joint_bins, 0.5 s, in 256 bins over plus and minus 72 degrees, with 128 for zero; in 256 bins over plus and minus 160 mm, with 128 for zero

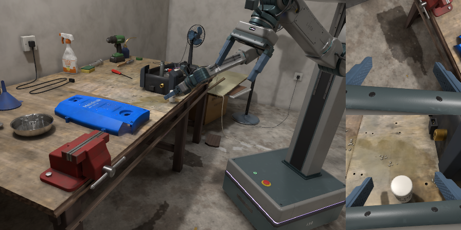R joints 8 3 59 -51 -40 78, 586 -391 629, 54 -55 -64, -71 -71 0, 110. L joints 24 0 97 0 -94 -165, 671 239 937, 44 0 -90, 23 -97 11, 110. Torso joints 826. Camera 1094 790 1087, -37 -83 -41, -92 38 8

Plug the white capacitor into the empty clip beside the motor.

128 128 127 128 128 128 66 128 128 128 128 128 128 255 128
